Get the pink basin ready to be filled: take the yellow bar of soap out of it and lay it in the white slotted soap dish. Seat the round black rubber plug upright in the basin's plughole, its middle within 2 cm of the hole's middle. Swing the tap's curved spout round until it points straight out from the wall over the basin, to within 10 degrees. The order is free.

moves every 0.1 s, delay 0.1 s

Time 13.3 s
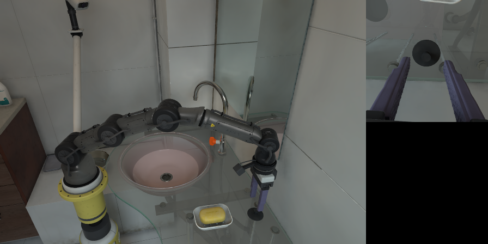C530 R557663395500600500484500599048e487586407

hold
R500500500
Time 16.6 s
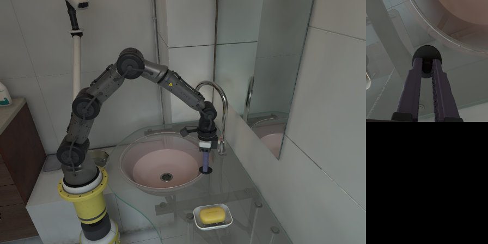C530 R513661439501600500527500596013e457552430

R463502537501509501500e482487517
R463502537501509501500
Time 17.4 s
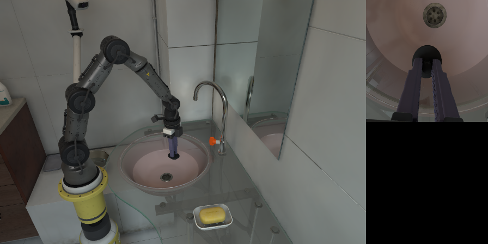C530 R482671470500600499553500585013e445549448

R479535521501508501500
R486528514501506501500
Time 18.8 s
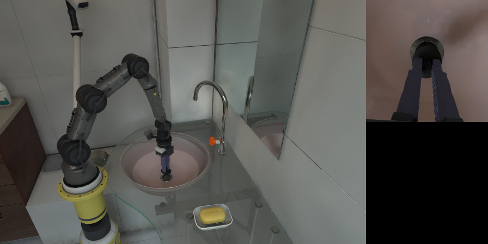C530 R475701477499600499562501579013e457569464

R500518500
R500513500
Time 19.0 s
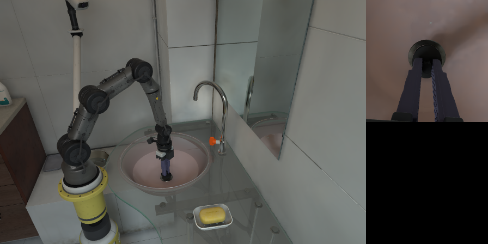C530 R475705477500600500561501579013e459572465

R500509500
hold
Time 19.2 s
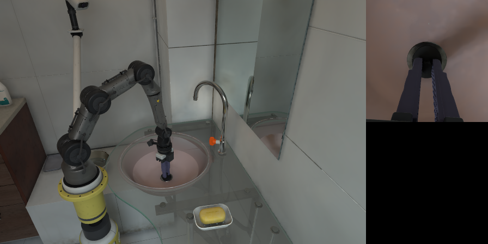C530 R475707477500600500562501579013e460574466

R500501500
hold
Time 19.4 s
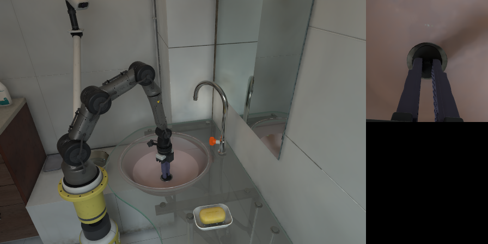C530 R475707477500600500562500579013e460574466

hold
R500501500500500500517
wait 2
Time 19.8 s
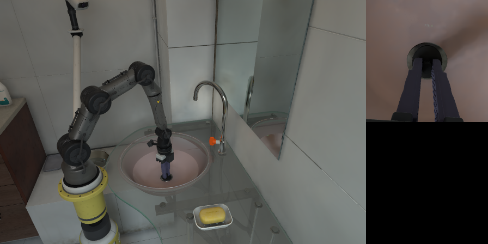C530 R475708477500600500562501579022e460574466

hold
hold
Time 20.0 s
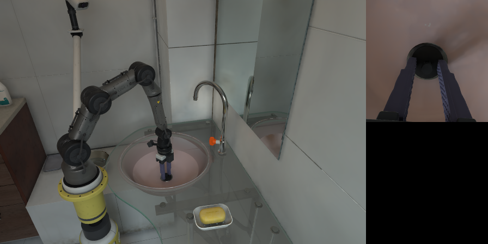C530 R475708477500600500562501579030e460575466

hold
R500489500
R500477500500500500503
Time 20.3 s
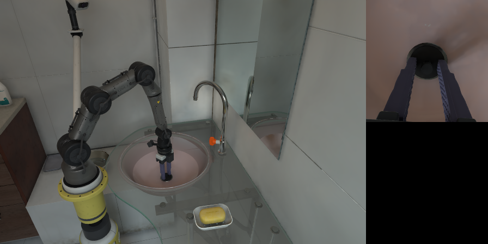C530 R475706477500600500562500579030e459573465

R500466500
R500457500500500500504
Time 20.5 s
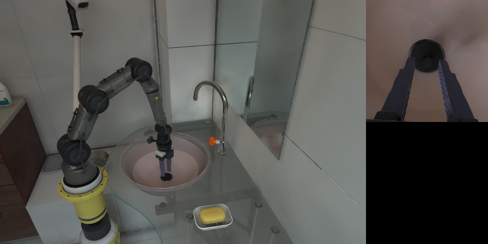C530 R475699477500600500561500579033e456567463

R502450503
R503449505500500500504
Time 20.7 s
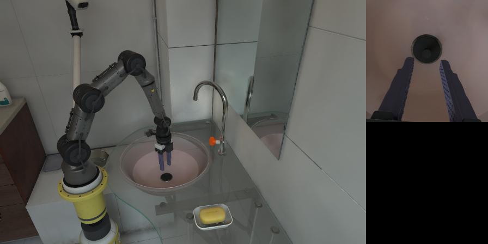C530 R475688478500600500561500579037e451559458

R505449508500500498500
R507450511500499495503
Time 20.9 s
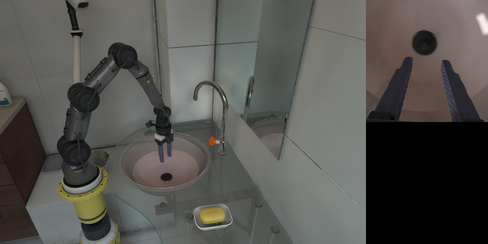C530 R476676479502600500562499579041e444552454

R510451514501499493500
R512451517501499492504
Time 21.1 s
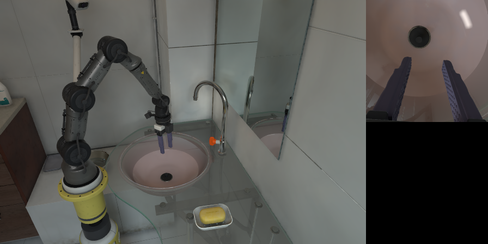C530 R478665482507600501561495579044e438547451

R513452519501499491500
R515453520501498490504
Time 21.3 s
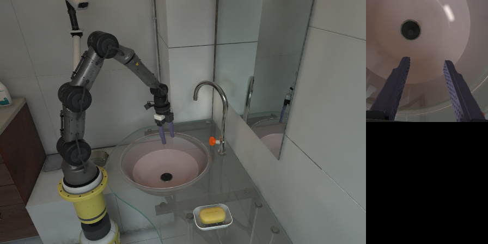C530 R481654486514599502559490580048e433543449

R515453521501498490500
R515453522501499490504
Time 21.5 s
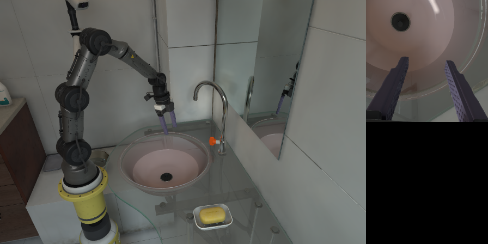C530 R484644491522598503557485581052e429541447

R515454521501499491500
R514453521501499491504
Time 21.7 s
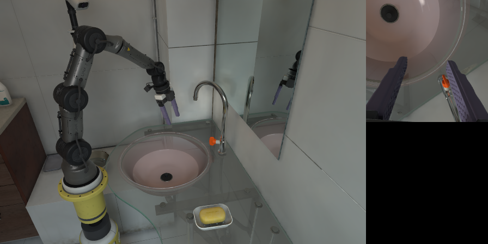C530 R487634496528596504555480581056e426539446

R514453521502499490500
R515453522502498490504
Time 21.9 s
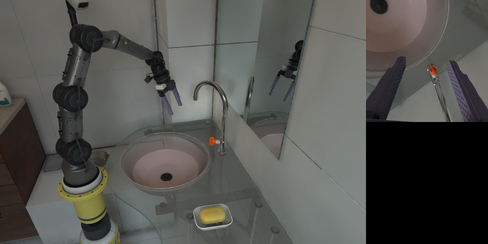C530 R490623500536593506553475581060e424538445

R517454521501498491500
R520457520501499491500
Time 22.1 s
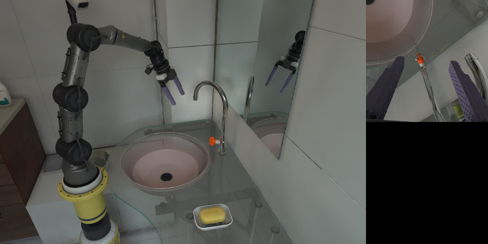C530 R494613505542591507550471581064e423538446

R526462519501499491500
R532469517501499491500
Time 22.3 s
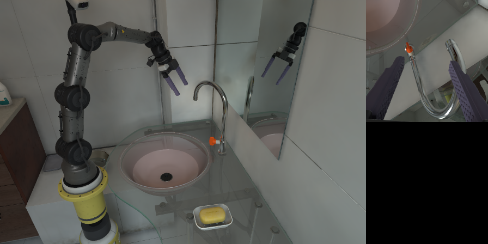C530 R499604509548587508547467582064e424538448

R537482513501499491500
R538496509501499492494
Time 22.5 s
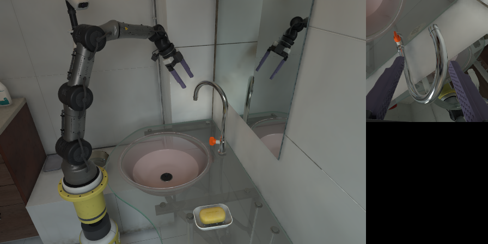C530 R507599512553584509544463582064e428540451

R532511506
R524521505501499498497
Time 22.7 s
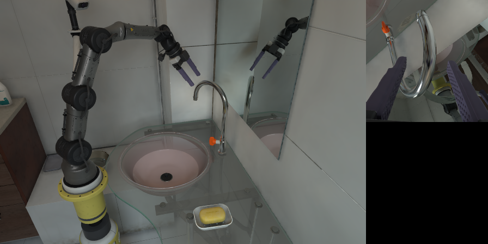C530 R515601514556582510543461582058e431542453

R517521503
R512516502500500500500
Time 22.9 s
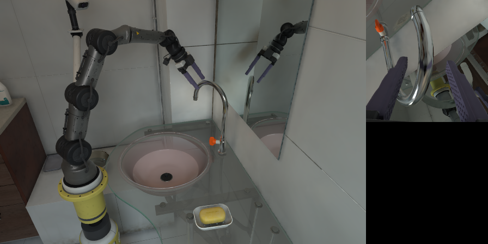C530 R519606515557582511542461582055e434544455

R506510501
hold
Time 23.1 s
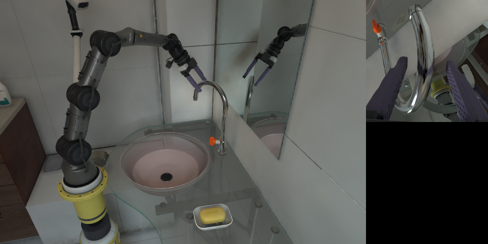C530 R520609515556582510542461582055e436545456

hold
R500500500500500500464
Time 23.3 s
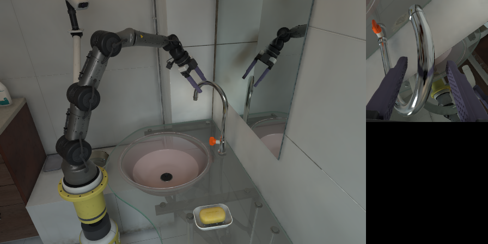C530 R520609515556582510542461582055e436545456

hold
hold
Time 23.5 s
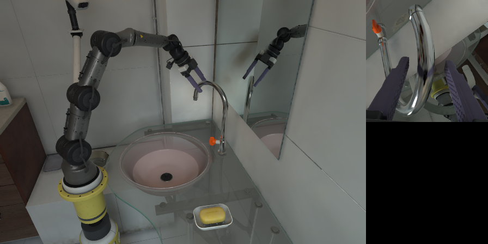C530 R520609515556582510542461582036e436545456

hold
hold
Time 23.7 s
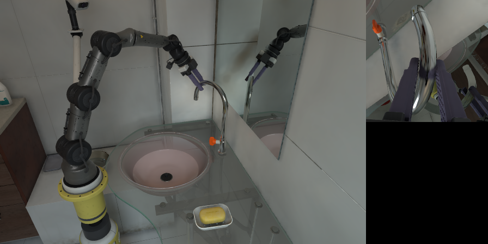C530 R520609515556582510542461582023e436545456

hold
R500499500501500500495
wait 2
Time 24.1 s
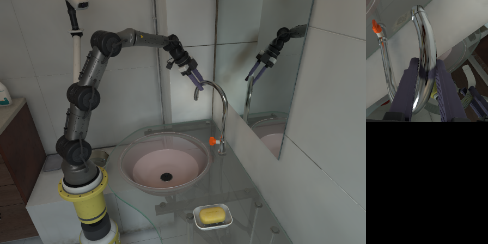C530 R520609515556582510542461582023e436545456

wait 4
R500498500
hold
hold
R496498497500497499500
R492498494500493499500
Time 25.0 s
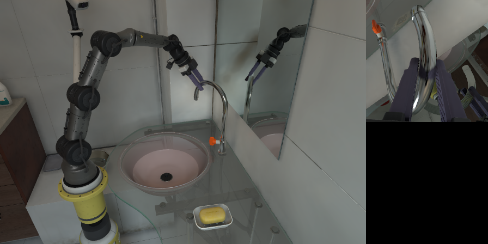C530 R520609515556582511541461582023e435545455

R488498489501488500500
R485498486501485500500
